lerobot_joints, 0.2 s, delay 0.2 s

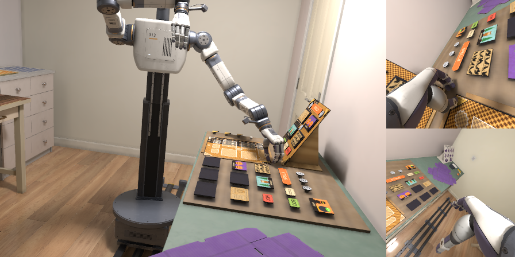R joints 113 6 -83 98 -103 97 -90, 478 92 478, 0 0 -100, 100 0 0, 96, tips 15 -12 123, 21 106 124, 4 106 125, -13 107 122, -28 104 102. L joints 16 36 -5 72 11 -49 36, 600 524 34, 13 7 -99, -83 -53 -15, 23, tips 15 -28 124, 24 -66 125, 6 -66 125, -10 -40 66, -21 -39 59. Torso joints 797. Base. Camera 1941 -5 517, -96 12 -26, 9 99 10
{"right_j1.pos": 113.3, "right_j2.pos": 5.9, "right_j3.pos": -83.0, "right_j4.pos": 97.8, "right_j5.pos": -102.8, "right_j6.pos": 97.2, "right_j7.pos": -89.6, "right_grip.pos": 100, "right_thumb_x.pos": 15.0, "right_thumb_y.pos": -12.0, "right_thumb_z.pos": 123.1, "right_index_x.pos": 21.1, "right_index_y.pos": 105.6, "right_index_z.pos": 124.2, "right_middle_x.pos": 4.0, "right_middle_y.pos": 106.3, "right_middle_z.pos": 125.3, "right_ring_x.pos": -12.5, "right_ring_y.pos": 106.7, "right_ring_z.pos": 121.6, "right_little_x.pos": -28.1, "right_little_y.pos": 104.4, "right_little_z.pos": 102.2, "left_j1.pos": 15.8, "left_j2.pos": 35.7, "left_j3.pos": -5.2, "left_j4.pos": 72.4, "left_j5.pos": 11.2, "left_j6.pos": -48.9, "left_j7.pos": 36.1, "left_grip.pos": 24, "left_thumb_x.pos": 14.9, "left_thumb_y.pos": -27.9, "left_thumb_z.pos": 124.1, "left_index_x.pos": 24.2, "left_index_y.pos": -65.9, "left_index_z.pos": 125.4, "left_middle_x.pos": 6.3, "left_middle_y.pos": -66.1, "left_middle_z.pos": 125.5, "left_ring_x.pos": -9.8, "left_ring_y.pos": -40.1, "left_ring_z.pos": 65.9, "left_little_x.pos": -21.1, "left_little_y.pos": -39.3, "left_little_z.pos": 59.3, "t1.pos": 796.7, "forward.pos": 0.0, "left.pos": 0.0, "turn_left.pos": 0.0}

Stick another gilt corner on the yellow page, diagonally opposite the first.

{"right_j1.pos": 113.4, "right_j2.pos": 5.8, "right_j3.pos": -83.0, "right_j4.pos": 97.7, "right_j5.pos": -102.8, "right_j6.pos": 97.2, "right_j7.pos": -89.6, "right_grip.pos": 100, "right_thumb_x.pos": 14.9, "right_thumb_y.pos": -12.0, "right_thumb_z.pos": 123.1, "right_index_x.pos": 21.1, "right_index_y.pos": 105.6, "right_index_z.pos": 124.2, "right_middle_x.pos": 3.9, "right_middle_y.pos": 106.3, "right_middle_z.pos": 125.3, "right_ring_x.pos": -12.6, "right_ring_y.pos": 106.7, "right_ring_z.pos": 121.6, "right_little_x.pos": -28.2, "right_little_y.pos": 104.3, "right_little_z.pos": 102.2, "left_j1.pos": 11.5, "left_j2.pos": 45.0, "left_j3.pos": -6.2, "left_j4.pos": 79.1, "left_j5.pos": 31.9, "left_j6.pos": -50.3, "left_j7.pos": 20.7, "left_grip.pos": 30, "left_thumb_x.pos": 14.9, "left_thumb_y.pos": -25.0, "left_thumb_z.pos": 125.1, "left_index_x.pos": 24.2, "left_index_y.pos": -68.8, "left_index_z.pos": 125.4, "left_middle_x.pos": 6.3, "left_middle_y.pos": -69.0, "left_middle_z.pos": 125.5, "left_ring_x.pos": -9.9, "left_ring_y.pos": -40.1, "left_ring_z.pos": 66.0, "left_little_x.pos": -21.5, "left_little_y.pos": -39.3, "left_little_z.pos": 58.9, "t1.pos": 796.7, "forward.pos": 0.0, "left.pos": 0.0, "turn_left.pos": 0.0}
